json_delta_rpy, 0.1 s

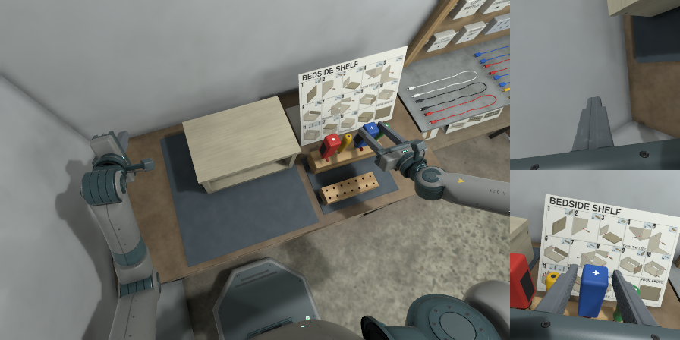R 540 -513 1075, 90 -1 -43, -1 -100 2, 58. L 723 239 1144, 82 0 -57, -57 0 -82, 0. Base. Camera 266 -16 1810, 33 -11 -94, -31 -95 0

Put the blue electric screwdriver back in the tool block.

{"right": {"position": {"x": 0.1, "y": -0.2, "z": 17.6}}}
